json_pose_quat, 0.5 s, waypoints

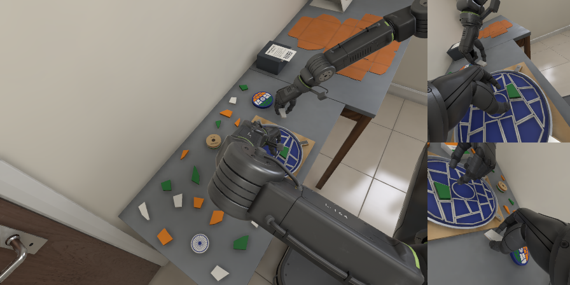R 486 -239 53, 0 0 -100, 74 67 -1, 9, tips 13 24 104, 13 55 105, 5 37 61, -8 34 54, -18 33 49. L 432 -85 59, -33 -6 -94, -20 98 0, 22, tips 13 -15 105, 13 -62 105, 5 -37 62, -8 -34 55, -18 -33 50. Base. Camera 301 350 757, 39 -40 -83, -81 -58 -9
{"right": {"position": [0.486, -0.239, 0.053], "rotation": [0.001, -0.408, -0.913, 0.002], "gripper": 0.009, "thumb": [0.013, 0.024, 0.104], "index": [0.013, 0.055, 0.105], "middle": [0.005, 0.037, 0.061], "ring": [-0.008, 0.034, 0.054], "little": [-0.018, 0.033, 0.049]}, "left": {"position": [0.432, -0.085, 0.059], "rotation": [0.170, 0.098, -0.980, 0.016], "gripper": 0.022, "thumb": [0.013, -0.015, 0.105], "index": [0.013, -0.062, 0.105], "middle": [0.005, -0.037, 0.062], "ring": [-0.008, -0.034, 0.055], "little": [-0.018, -0.033, 0.050]}, "base": [0.000, 0.000, 0.000]}

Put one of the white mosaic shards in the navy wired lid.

{"right": {"position": [0.450, -0.084, 0.064], "rotation": [-0.001, -0.600, -0.800, -0.001], "gripper": 0.006, "thumb": [0.013, 0.025, 0.104], "index": [0.013, 0.053, 0.105]}, "left": {"position": [0.521, 0.043, 0.065], "rotation": [0.143, 0.559, -0.810, 0.100], "gripper": 0.018, "thumb": [0.013, -0.017, 0.105], "index": [0.012, -0.060, 0.105], "little": [-0.018, -0.032, 0.050]}}
